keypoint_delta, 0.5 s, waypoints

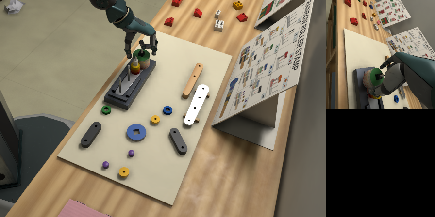R -3 683 774, 4 99 -15, 95 1 30, 44, tips 15 6 124, 15 87 126, 7 43 73. Base. Camera 763, 7 78 63, 100 -10 0

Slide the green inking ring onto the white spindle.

R499481497500501501500501501t500500500i500500500m500500501 B500500500
